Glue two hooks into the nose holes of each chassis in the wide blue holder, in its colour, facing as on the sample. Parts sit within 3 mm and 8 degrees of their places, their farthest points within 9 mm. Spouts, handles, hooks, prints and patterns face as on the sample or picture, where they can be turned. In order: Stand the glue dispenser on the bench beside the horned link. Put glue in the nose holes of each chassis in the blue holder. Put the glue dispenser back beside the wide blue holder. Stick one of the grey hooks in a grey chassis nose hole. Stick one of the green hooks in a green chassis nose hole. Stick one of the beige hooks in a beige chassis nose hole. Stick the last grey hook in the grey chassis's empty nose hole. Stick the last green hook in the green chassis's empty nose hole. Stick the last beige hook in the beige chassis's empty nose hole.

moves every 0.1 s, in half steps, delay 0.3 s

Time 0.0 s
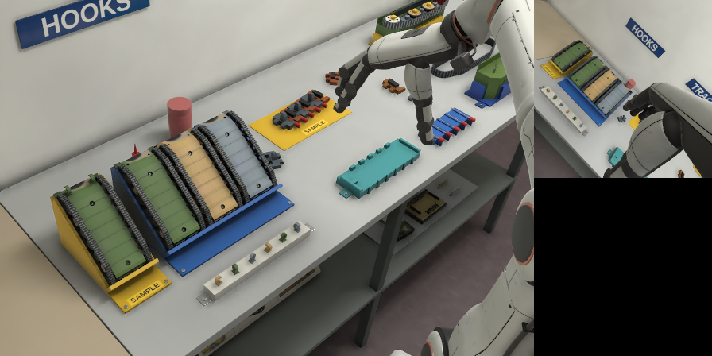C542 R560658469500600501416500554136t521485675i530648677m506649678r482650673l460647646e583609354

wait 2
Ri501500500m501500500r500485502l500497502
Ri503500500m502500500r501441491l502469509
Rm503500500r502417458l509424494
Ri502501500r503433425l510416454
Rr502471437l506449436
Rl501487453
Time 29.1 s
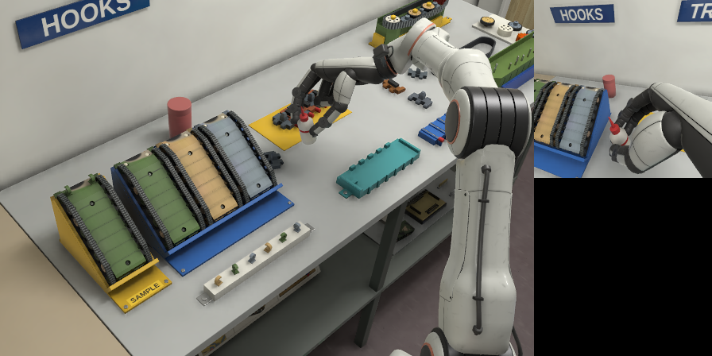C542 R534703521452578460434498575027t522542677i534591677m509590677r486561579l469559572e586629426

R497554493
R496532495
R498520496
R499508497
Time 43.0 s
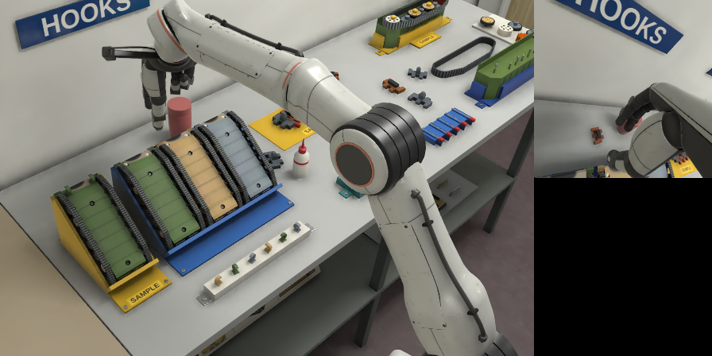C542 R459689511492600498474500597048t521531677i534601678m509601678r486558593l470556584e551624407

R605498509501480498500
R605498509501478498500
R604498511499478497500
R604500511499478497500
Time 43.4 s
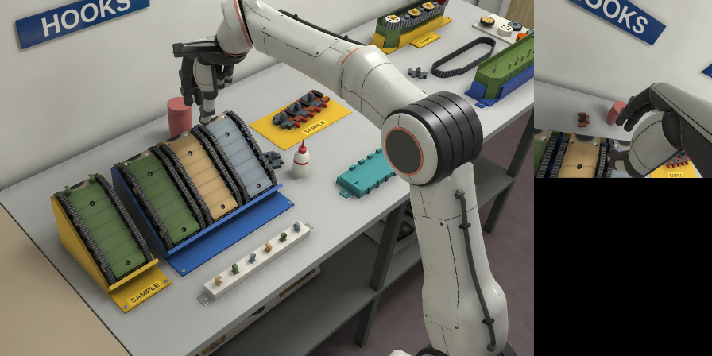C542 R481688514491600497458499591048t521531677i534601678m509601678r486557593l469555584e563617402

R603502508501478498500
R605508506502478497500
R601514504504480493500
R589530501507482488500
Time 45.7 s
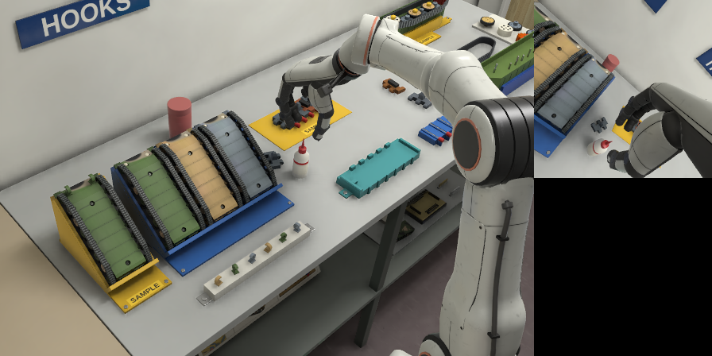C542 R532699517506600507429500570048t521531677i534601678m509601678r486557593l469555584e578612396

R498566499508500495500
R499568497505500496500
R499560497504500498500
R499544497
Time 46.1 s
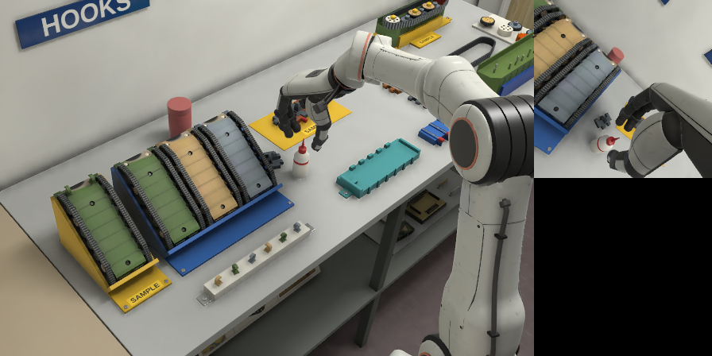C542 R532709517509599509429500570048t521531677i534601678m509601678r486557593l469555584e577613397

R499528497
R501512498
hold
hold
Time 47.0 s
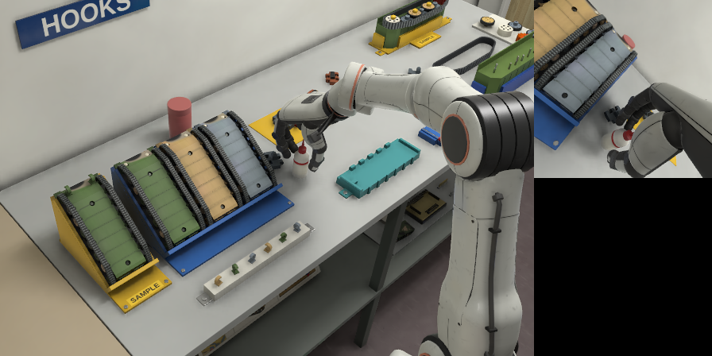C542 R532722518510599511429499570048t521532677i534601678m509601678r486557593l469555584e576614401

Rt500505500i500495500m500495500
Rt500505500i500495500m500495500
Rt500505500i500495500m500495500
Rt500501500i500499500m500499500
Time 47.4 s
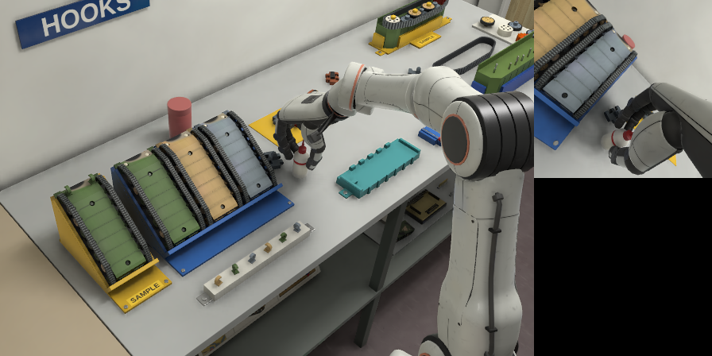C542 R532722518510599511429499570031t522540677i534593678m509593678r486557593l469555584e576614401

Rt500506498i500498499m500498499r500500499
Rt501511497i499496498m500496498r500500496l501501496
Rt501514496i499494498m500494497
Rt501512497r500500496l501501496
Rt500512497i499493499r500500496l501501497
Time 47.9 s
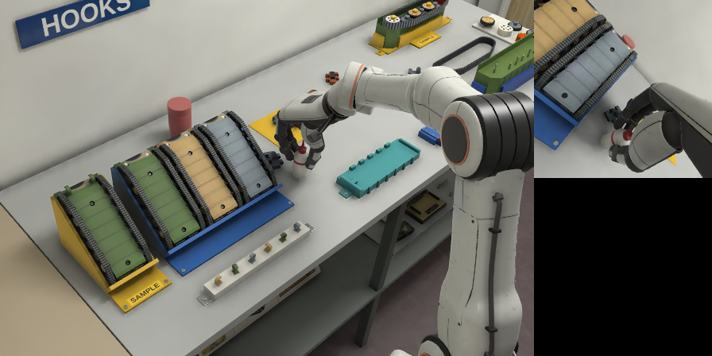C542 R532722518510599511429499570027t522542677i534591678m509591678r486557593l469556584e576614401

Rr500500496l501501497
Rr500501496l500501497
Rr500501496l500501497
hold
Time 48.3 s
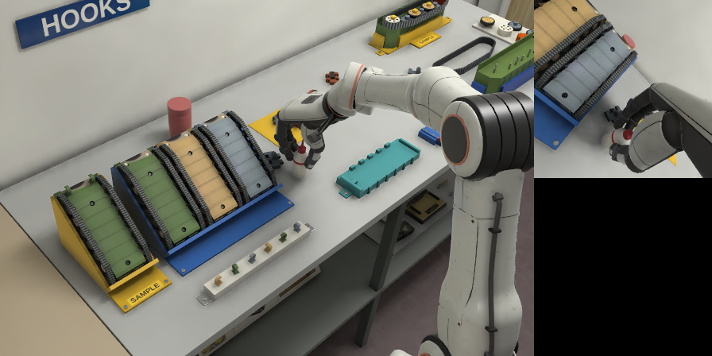C542 R532722518510599511429499570026t522543677i534590678m509591677r486557588l470557579e576614401

R501490498t501512497i499494498r499501496l500501497
R501476498501500498500
R496454500499500502500
R486430500494502506500r500502499l500500499
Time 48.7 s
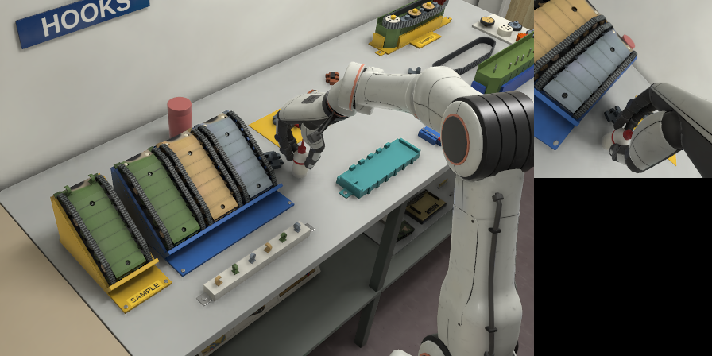C542 R532722518510599511429499570026t522543677i534590678m509591677r486558583l470558575e576614401

R479410503489504510500
R470402503484506514500
R460402503483508515500
R447410502485508517500
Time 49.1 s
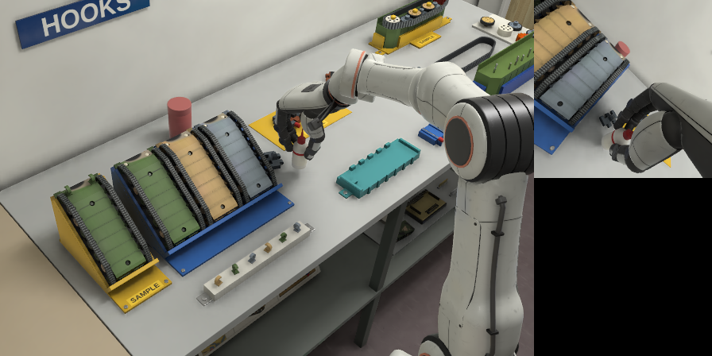C542 R530710518508599509430499571026t522543677i534590678m509591677r486560580l469559573e576613398

R433426498488510516500
R416440495489512514500
R405454490491514511500
R400472490496514507500
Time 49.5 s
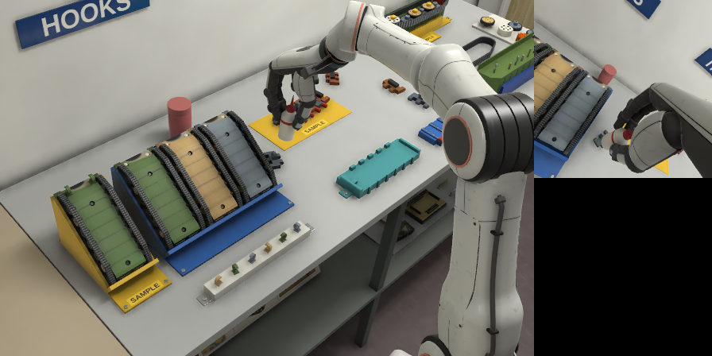C542 R521693518498600499433500574026t522543677i534590678m509591677r486560580l469559573e576614400

R398480486499514506500
R396486485499514506500
R398486486499514506500
R395488486500516504500
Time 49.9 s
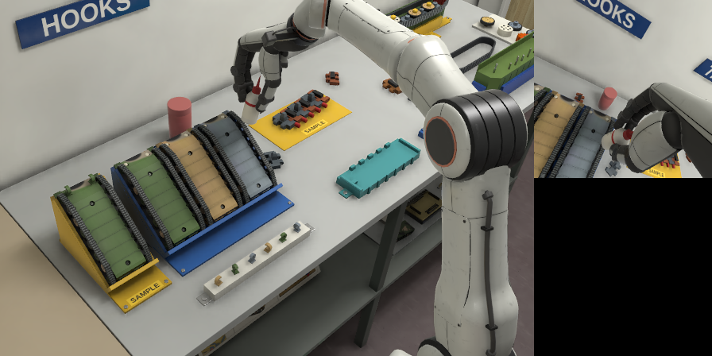C542 R498682516490599492442500581026t522543677i534590678m509591677r486560580l469559573e568616403

R395488486500516504500
R396492485500516504500
R399504484502520501500
R401522481503524495500
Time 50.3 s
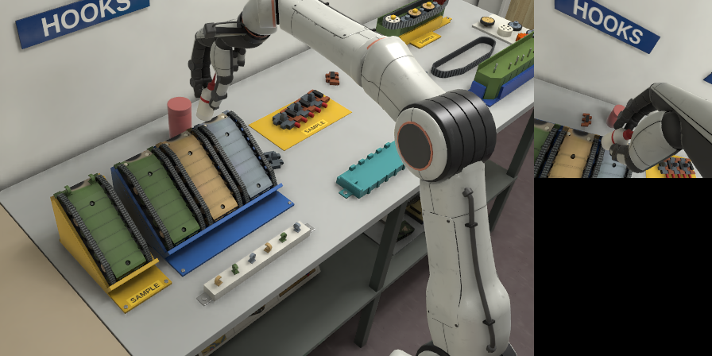C542 R475680513486599492452500588026t522543677i534590678m509591677r486560580l469559573e559620406

R411546480505530489500
R429570482507536481500
R447588483508538476500
R462602486507538474500
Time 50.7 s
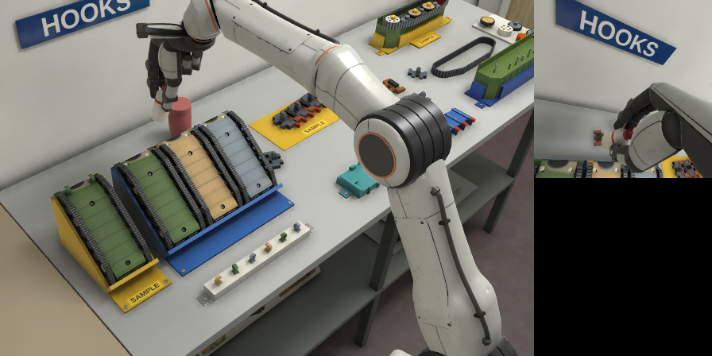C542 R453683510487599494467501594026t522543677i534590678m509591677r486560580l469559573e545627409

R478600491505534473500
R486588492501528475500
R490576494498522480500
R496562495500516486500
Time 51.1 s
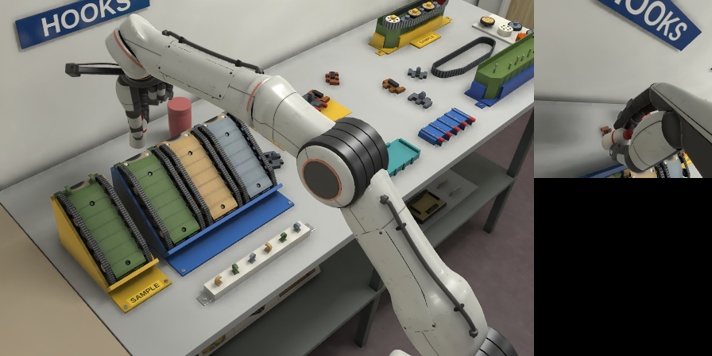C542 R443699507501600500492500600026t522543677i534590678m509591677r486561580l469559573e532638411

R502552497499508490500
R504532498
R504522498498502499500
hold
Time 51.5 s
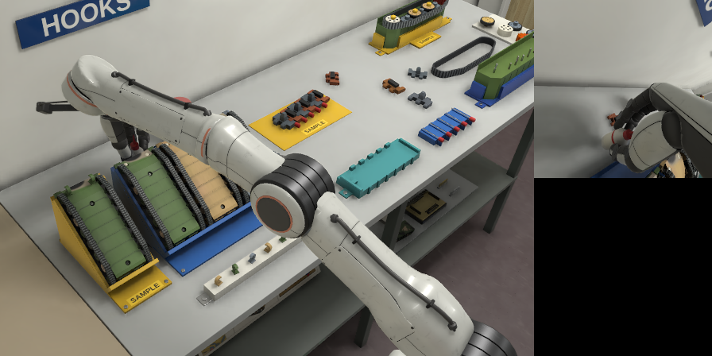C542 R441718506516599499511499599026t522543677i534590678m509591677r486561580l469559573e517660415

R503504499
hold
hold
Rt501507498i499496499m500497499
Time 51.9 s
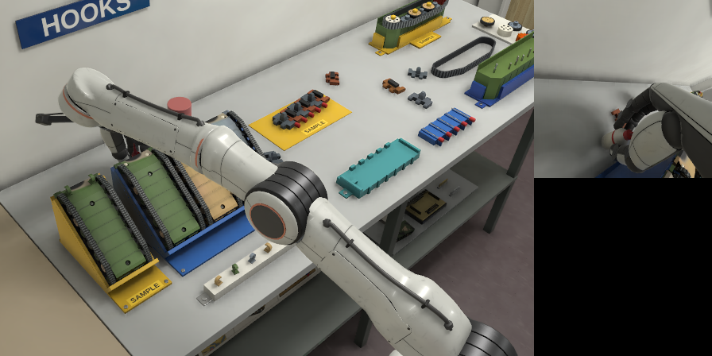C542 R441721506517599498512500599026t522543677i534590678m509591677r486561580l469559573e517661415

Rt500501500i500499500m500499500
Rt500499500i500501500m500501500
Rt500499500i500502500m500502500
Rt500499500i500503500m500503500
Rt500498500i500503500m500503500
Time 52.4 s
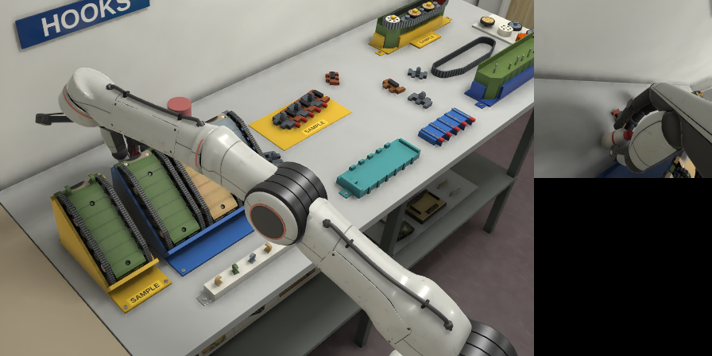C542 R441721506517599498512500599027t521542677i534590678m509591677r486561580l469559573e517661415

Rt500493500i500507500m500507500r500499502l501498503
Rt500492500i500508500m500507500r500495505l501496504
Rr500498508l501498507
Rr500499506l501499505
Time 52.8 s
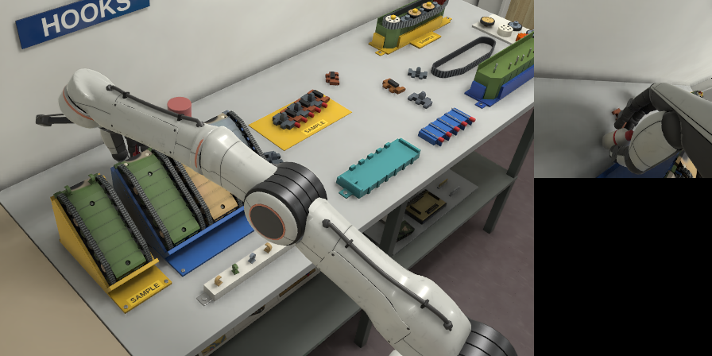C542 R441722506517599498512500599033t521540677i534594678m509595677r486560580l469559573e517661415

Rr500499504
Rr500500503l500500502
R501494498r500500503l500500502
R503482499500498500500r500500503l500500503
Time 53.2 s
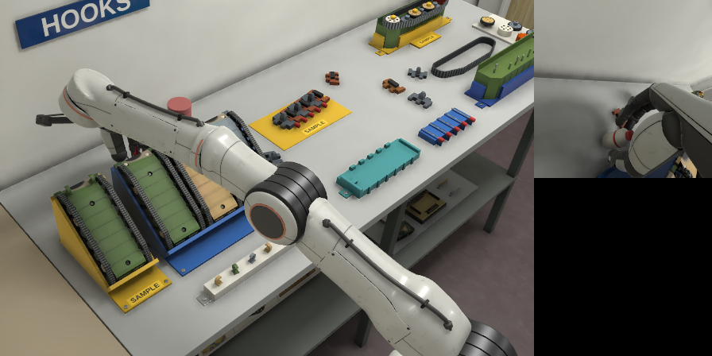C542 R441722506517599498512500599047t521533677i534601678m509601677r486557588l469556579e517661415

R503464502501496503500r500500503
R505442503501492510500l501500502
R505426503501486517500
R510414504500482526500
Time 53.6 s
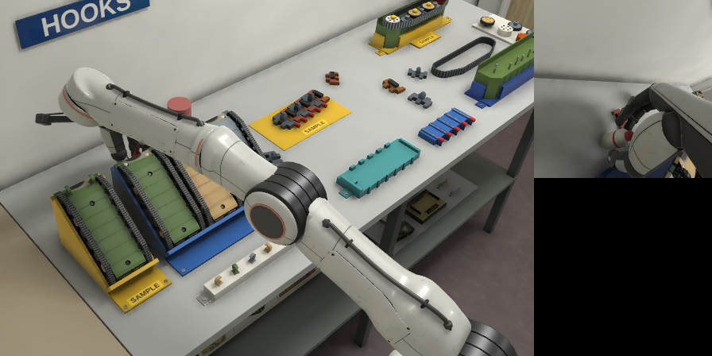C542 R441721506517599498511500599047t521533677i534601678m509601677r486557591l469556582e517661415

R514416504501480529500
R520412506500478526500
R525414506499478521500
R525426509498484515500
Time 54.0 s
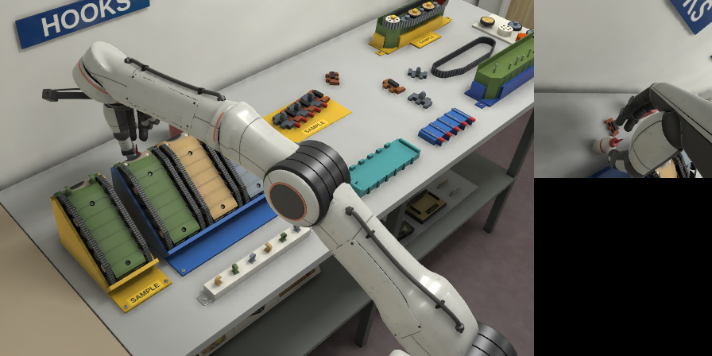C542 R442704507503600500500500600047t521532677i534601678m509601677r486557593l470555584e529641411

R522444507499488509500
R512472503
R504490500
hold
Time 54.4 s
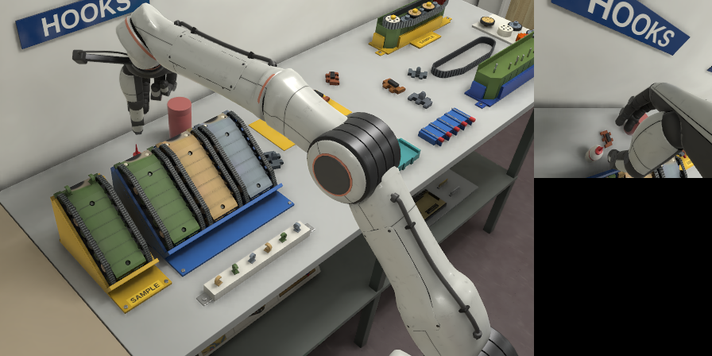C542 R446688508490600499485500599047t521532677i534601678m509601677r486557593l470555584e539631409

hold
hold
hold
hold
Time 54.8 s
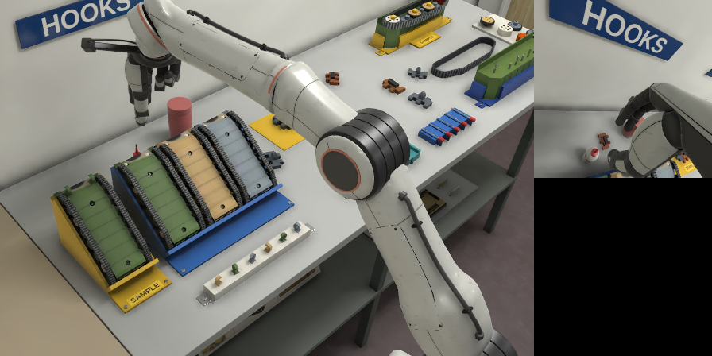C542 R446686509490599499484500599047t521532677i534601678m509601677r486557593l470555584e540631409

R503498499
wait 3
Rt500498500i499503501m500498500
Rt500487502i497516503m498485492
Rt500472502i495530502m498470468
Rt501466501i494539498m500466443
Rt501468497i492525496m501480444
Rt501479496i493515496m502494466
Rt500490497m501499487
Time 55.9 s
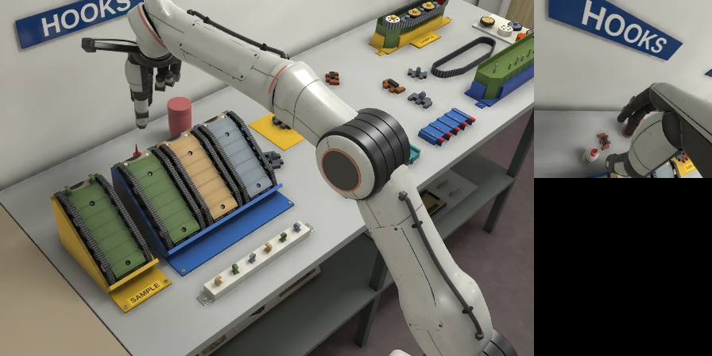C542 R446686509490599499484500599061t521518679i531619681m508582664r486557593l470555584e540631409

Rm500500496
hold
hold
hold
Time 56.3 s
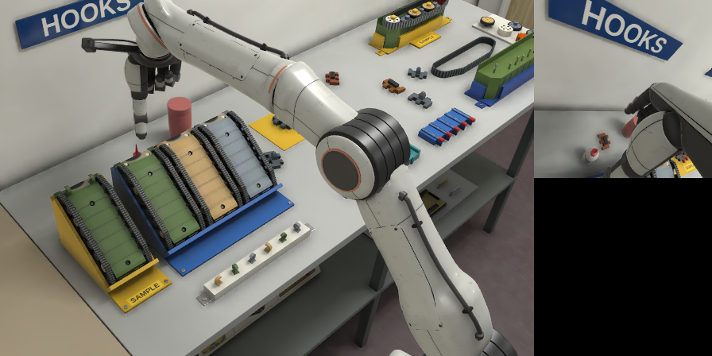C542 R446686509490599499484500599097t522485676i522645677m509562607r486557593l470555584e540631409

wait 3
R510498495497502501500t500511501i500494501
R517496492496506500500t500517501i500488501
R525496490494510501500t500516501i500489500
R530496486494512501500t500513500i500493499
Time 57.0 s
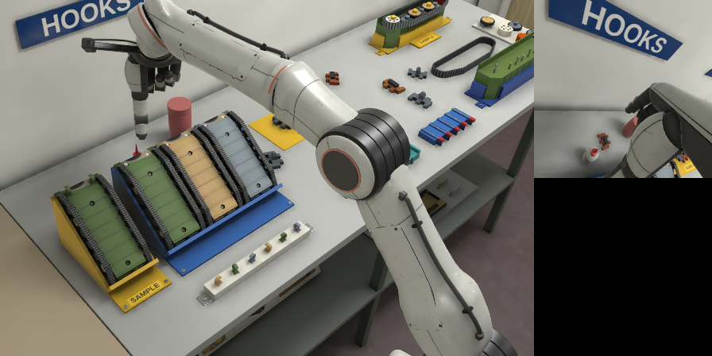C542 R447686509490599499484500599098t521485675i522646677m509562606r486557593l470555584e540631409

R542496482492518502500t500513500i500492499
R552494478486524503500t500514500i500488500
R560494476485532505500t500512500i500488500
R561496474485536505500t500510500i500488500
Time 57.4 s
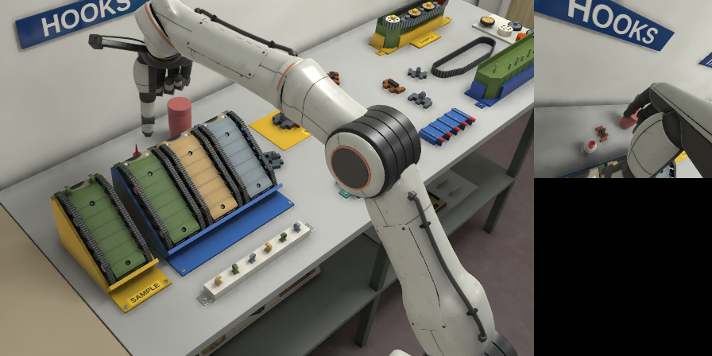C542 R452686506488599495492504600069t522506676i522632678m509562606r486557593l470555584e543628407

R562496473483540504500t500509500i500488500
R562496473483542504500t500509500i500488500
R561496474485542502500t500509500i500488500
R558498475486540500500t500509500i500488500
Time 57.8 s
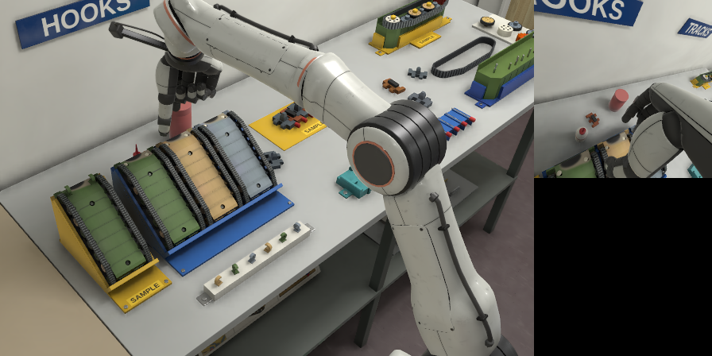C542 R466685500480597488519516597043t522523676i522613678m509562606r486557593l470555584e550622403

R554500475486542500500t500509500i500488500
R551500475487542501500t500510500i500488500
R550502477487542501500t500510500i500488500
R550504477488544500500t500510500i500494500
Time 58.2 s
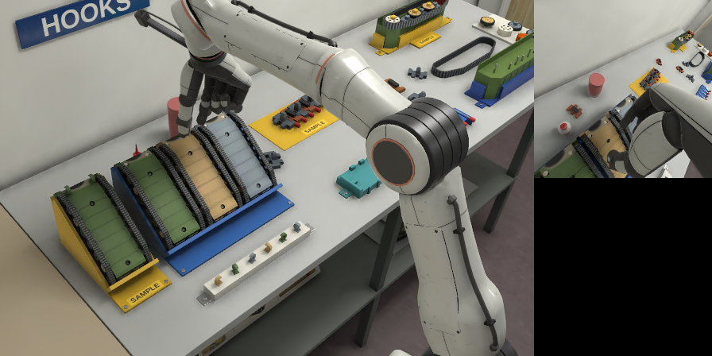C542 R477685494473595485548527584024t522534677i522598678m509562606r486557593l470555584e555619399

R548508476489542498500t500503500i500496500
R548508476489542498500t500503500
R545510476488542497500t500502499i500495499m500500499
R545512476489544495500t500501500i500499500m500500499
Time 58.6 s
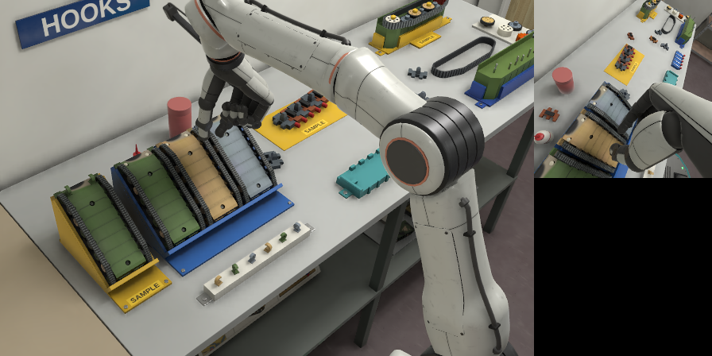C542 R487686490466593488571534562008t522545677i522587678m509562606r486557593l470555584e558617397

R543514477490542494500t500501500m500499500
R543516477490542494500m500500501
R543518477491544492500
R542516479494542491500
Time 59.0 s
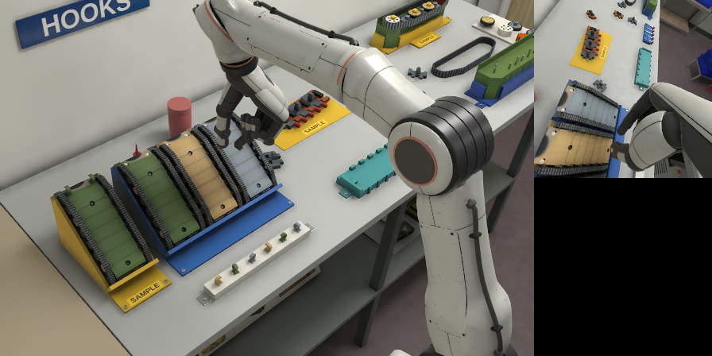C542 R497689485464593492587536534006t522546676i522585678m509562605r486557593l470555584e560616397

R540516478492542490500
R540518478492542490500
R542520479492542490500
R543518477493544489500
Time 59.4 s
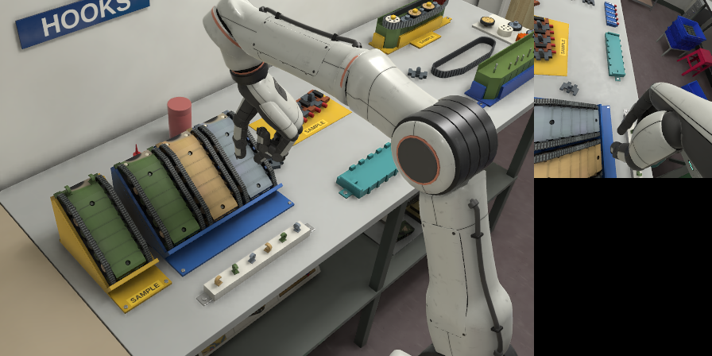C542 R506693481468595499595533502005t522547676i522585678m509562606r486557593l470555584e561616397

R543518477492542486500
R541522476491542485500
R540526478492540483500
R539532479492540483500
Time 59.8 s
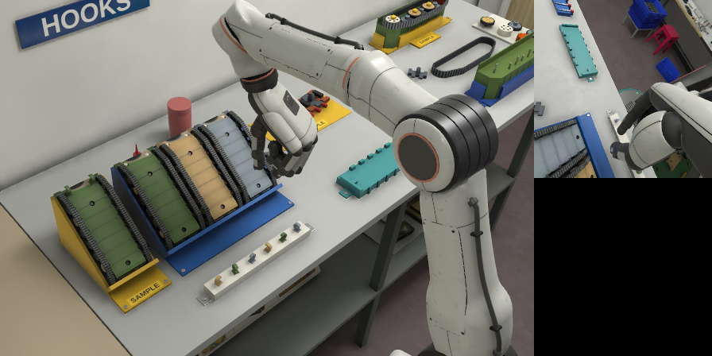C542 R514696477474596503593526474005t522547676i522585678m509562606r486557593l470555584e561616398

R535540482490540482500
R528548485489536479500
R515554491489532479500
R505554496490526482500
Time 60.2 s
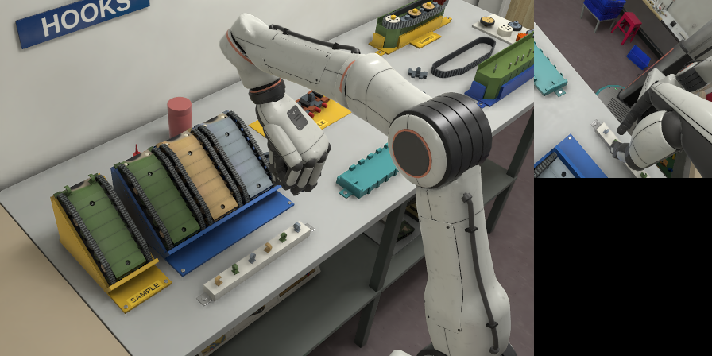C542 R523703472486599504583514445005t522547676i522585678m509562606r486557593l470555584e561617401

R503546499493516489500
R503536499497508493500
R501524498
R501518498
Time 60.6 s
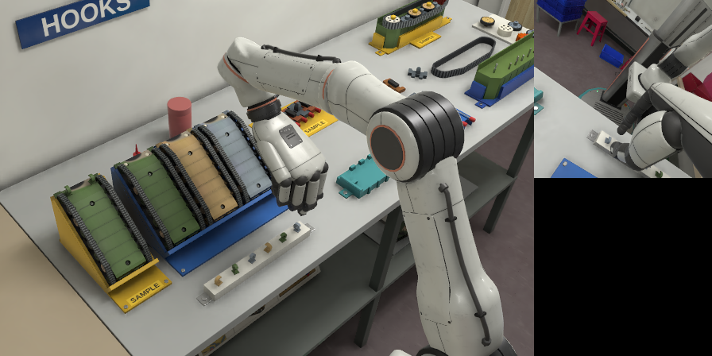C542 R526714471501600498569498428005t522547676i522585678m509562606r486557593l470555584e556623410

R501508498
hold
R501498498500500500500
hold
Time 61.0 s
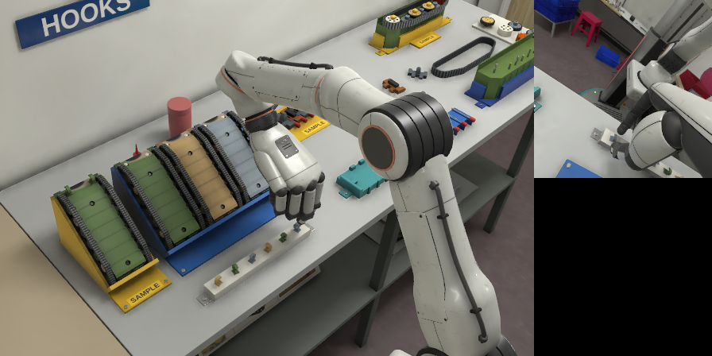C542 R526720471503600497567496426005t522547676i522585678m509562606r486557593l470555584e554626413

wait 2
R506506494
R510512492
R510516492
R507518493
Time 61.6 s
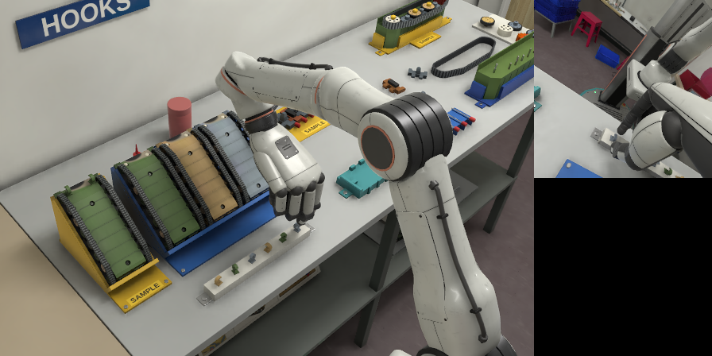C542 R526720471503600497568496426005t522547676i522585678m509562606r486557593l470555584e554626413

R503518495
R501512498
hold
R503500499
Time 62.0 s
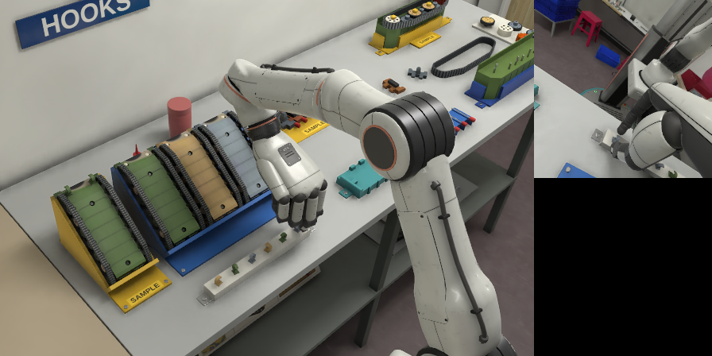C542 R528724469503600497567496426005t522547676i522585678m509562606r486557593l470555584e554626413

hold
hold
Rt499502500i500496500
Rt499505500i500494500
Ri501494500
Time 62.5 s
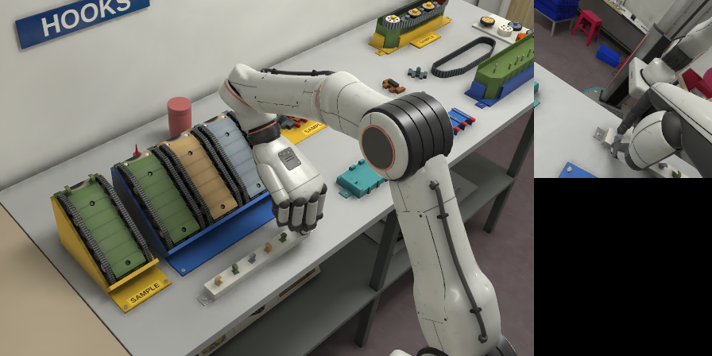C542 R528726469503600497567496426005t522547676i522585678m509562606r486557593l470555584e554626413

Rt501500500i500497499
Rt500500499m500500498r500500499
Rl500500499
Rm500500498r500500498
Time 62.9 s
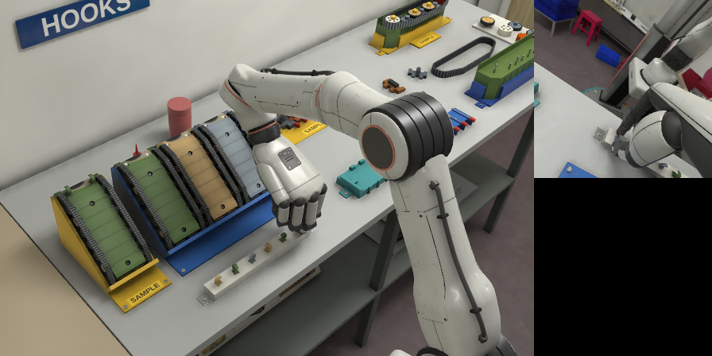C542 R528726469503600497567496426001t521549677i523581679m509562606r486557593l470555584e554626413

Rt500502500l500500499
Rm500500499
R501498498
R501490498
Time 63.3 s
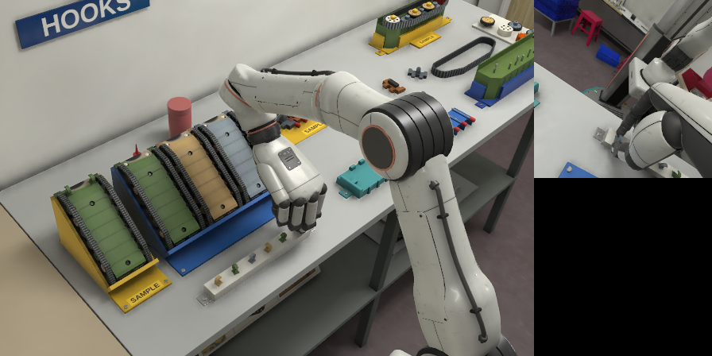C542 R528726469503600497567496426002t521548676i523580678m509562604r486557592l470556583e554626413

R500478500500498500500
R498460503502492501500
R494448510502484501500
R485446524502462501500
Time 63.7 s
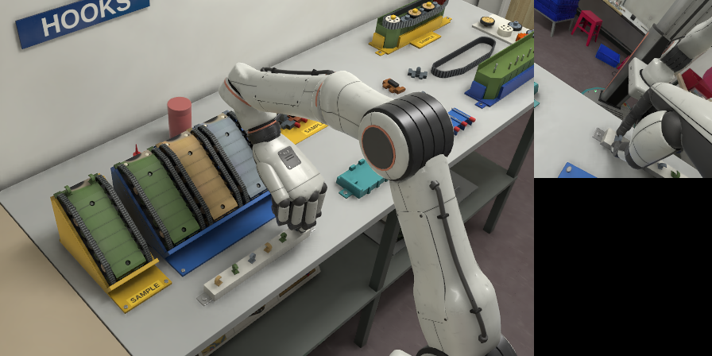C542 R528723470503600497568496427001t521548677i523580678m509562603r486557592l470555583e554625413

R479456534501442503500
R476466535501432503500
R476470535501430503500
R477474533502430504500
